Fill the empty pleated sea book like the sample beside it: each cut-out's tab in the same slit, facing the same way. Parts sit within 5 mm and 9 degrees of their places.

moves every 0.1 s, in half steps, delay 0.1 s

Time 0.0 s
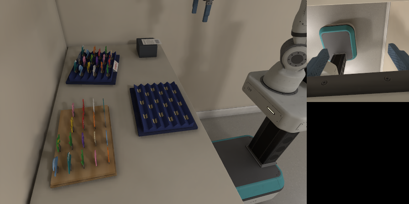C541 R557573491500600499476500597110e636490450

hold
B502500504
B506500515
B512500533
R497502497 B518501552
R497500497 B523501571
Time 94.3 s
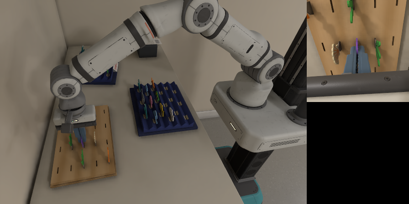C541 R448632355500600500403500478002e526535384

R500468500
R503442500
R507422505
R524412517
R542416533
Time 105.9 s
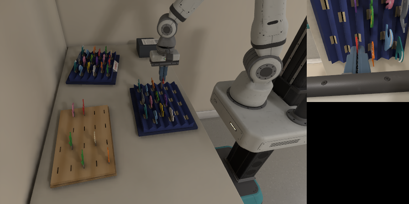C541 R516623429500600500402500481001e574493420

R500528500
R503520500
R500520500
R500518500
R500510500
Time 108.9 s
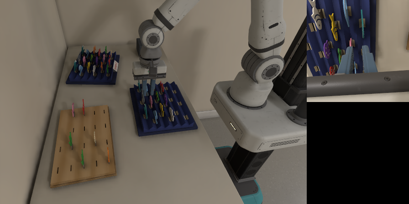C541 R500617397500600501402500480016e566496408

R447508398
R447508398500498500500
R449508400
R450508399498498501500
R450508399
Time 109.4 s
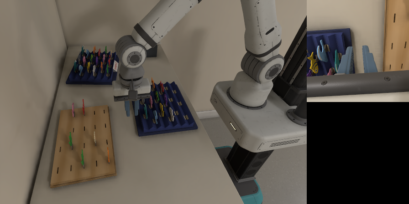C541 R486619371500600501402500479016e554504395

R449508400498498501500
R448508403
R455506410
R466504430
R479502455
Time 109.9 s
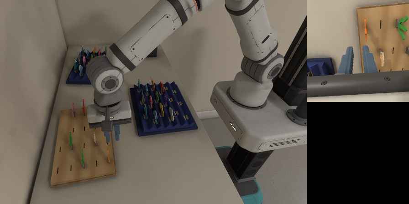C541 R474621346500600501403500478016e544516382

R489500480
hold
hold
hold
hold
R503512503
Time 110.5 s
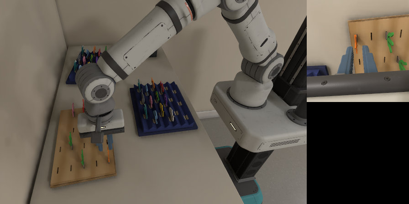C541 R471621340500600500403500478016e542519379

R504528505
R503542503
R501546502499498498500
R501542502
R500530500500500500500
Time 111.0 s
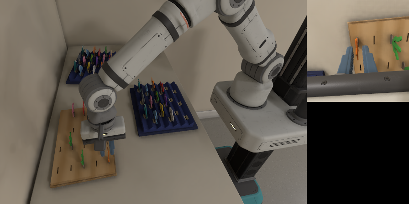C541 R471630340500600500403500477016e540522378

R500514500
hold
hold
R500498500500500500484
hold
hold
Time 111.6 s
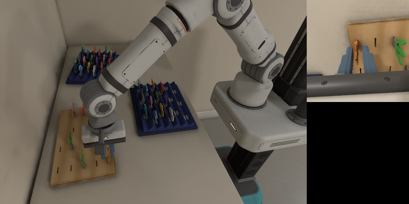C541 R471632340500600500403500477015e539523377

hold
hold
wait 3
R500486500
R501468502
R503438503
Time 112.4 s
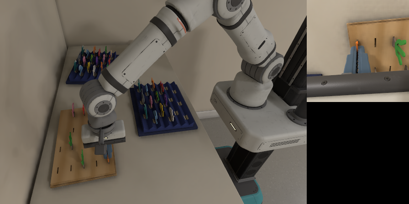C541 R471632340500600500403500477002e539523377

R508418506
R522410521
R539418538
R560440557
R573464570
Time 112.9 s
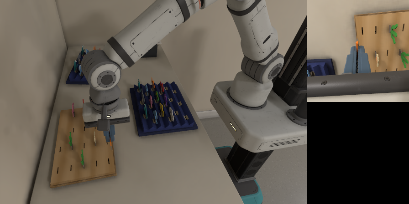C541 R475613344500600500403500477002e548513383

R581488576
R582500578502502499500
R583504579
R585504578500502500500
R583504579500502500500
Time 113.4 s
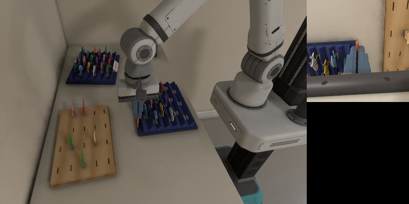C541 R495609363500600500402500478002e564499395

R582504578502504499500
R582504578
R582506578
R582504578500502500500
R578504573
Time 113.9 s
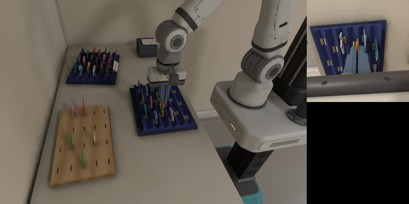C541 R516611383500600500402500480002e581491406

R562504560
R544502541
R521500519
R508500506
hold
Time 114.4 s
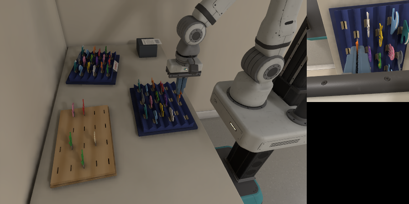C541 R530612396499600500402499481002e594488412

hold
R501518502
R501538502
R501562502
R501572502499500498500
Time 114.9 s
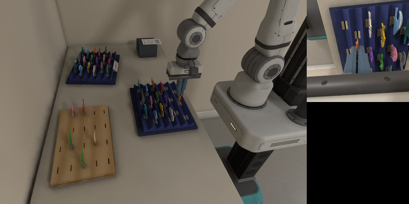C541 R531615397500600500402500481002e591489411

R501564502
R501544502
R500528500
R502520499
R500518500
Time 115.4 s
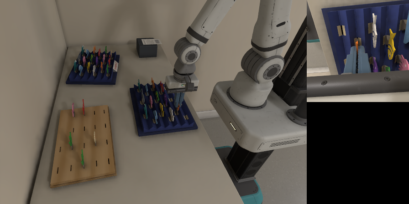C541 R531629397500600500402500481002e578492408

R500516500
hold
hold
hold
R500502500500500500514
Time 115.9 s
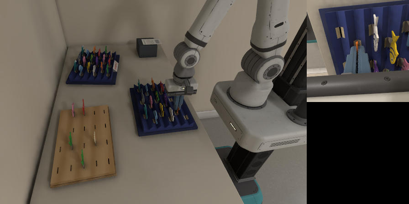C541 R531632397500600500402500481002e575493407

hold
hold
hold
R502496499
R500480500
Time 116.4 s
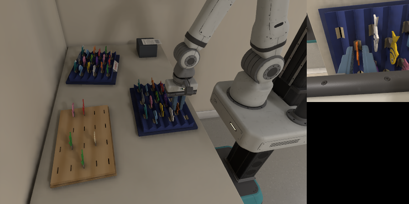C541 R531632397500600500402500481016e574493407

R497458500
R487438500
R473430499
R438444497
R408466495
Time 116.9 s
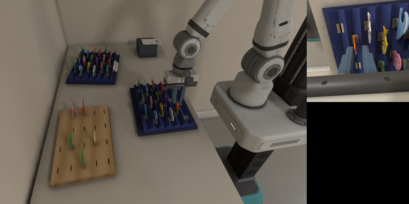C541 R528621397500600500402500481016e584490410

R390488495
R386500493
R387506495500498500500
R386508493
R386508493501498502500
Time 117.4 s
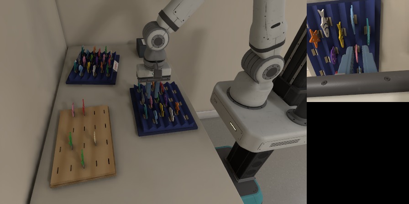C541 R502617395501600500402501481016e567495408

R386508493
R387508495
R387508495498498501500
R387508495
R387508495501498502500
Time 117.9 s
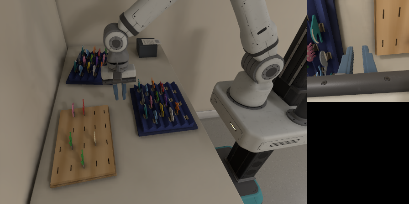C541 R473619393501600500402501479016e547507405

R387508495501498502500
R387508492
R388508493
R394508494
R415506495
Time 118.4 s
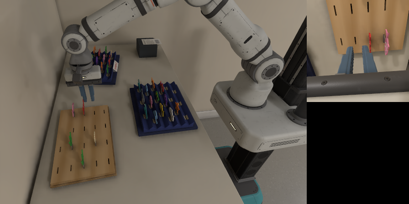C541 R443621392501600500403501478016e527527403

R441502497
R470500499
R489498499
hold
hold
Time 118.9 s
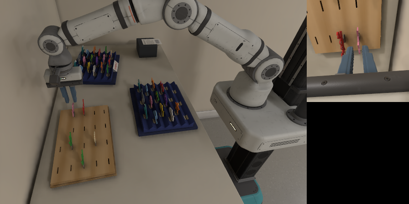C541 R430622391501600500403501478016e518540403

R497512497
R496524495
R496540495500498500500
R499546498
R500540500
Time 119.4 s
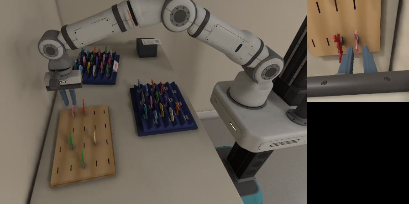C541 R429625390500600500403500478016e517542402

R500528500
R500514500
hold
hold
R500498500500500500484
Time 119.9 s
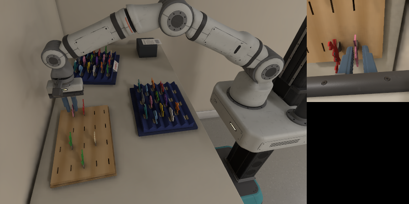C541 R429633390500600500403500477016e516545402

hold
hold
hold
hold
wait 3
R500486500
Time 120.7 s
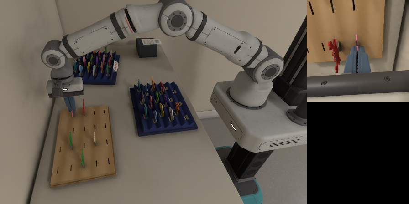C541 R429632390500600500403500477002e516545402

R502468499
R503440500
R508422504
R526412510
R550418513
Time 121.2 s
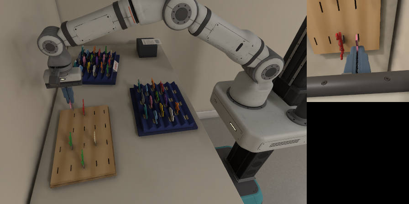C541 R430620391500600500403500477002e518540402

R576438520
R594462526
R602484530
R605496530500502500500
R606502532
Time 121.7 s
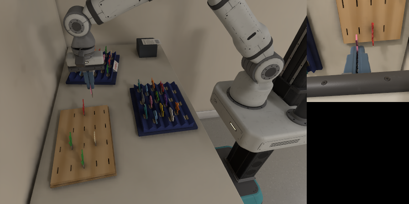C541 R449609396500600500403500477002e535518406

R608502530
R607502529500502497500
R607504529
R605504530
R606504532500502500500
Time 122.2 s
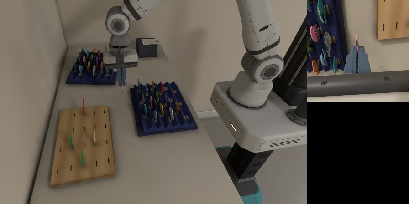C541 R479610404500600500402500479002e554502410

R607502529
R607502529
R605502530500502497500
R606504532
R605504530500502500500
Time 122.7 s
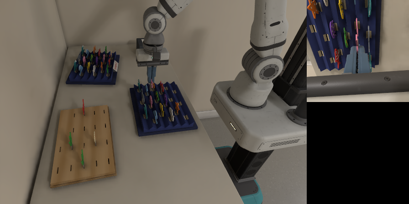C541 R506611412500600500402500480002e574493414

R600502527
R580502522
R555502517
R528502508
hold
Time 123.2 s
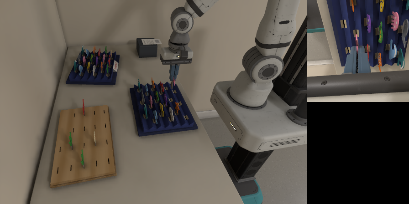C541 R526612418499600500402499481002e591489415

hold
hold
hold
R499516498
R499536498
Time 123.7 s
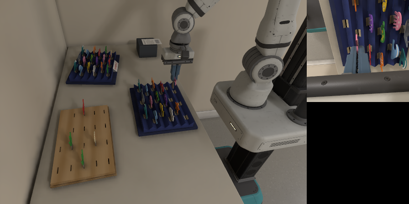C541 R527612418500600500402500481002e592488415

R499562498
R499572498
R500564500
R500544500
R502526499500500500500
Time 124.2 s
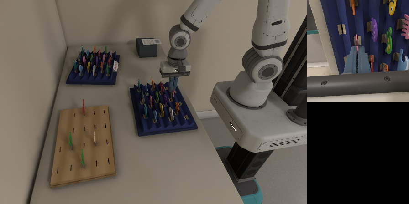C541 R526627417500600500402500481002e579491416

R502520499
R500518500
R500516500
hold
R500502500
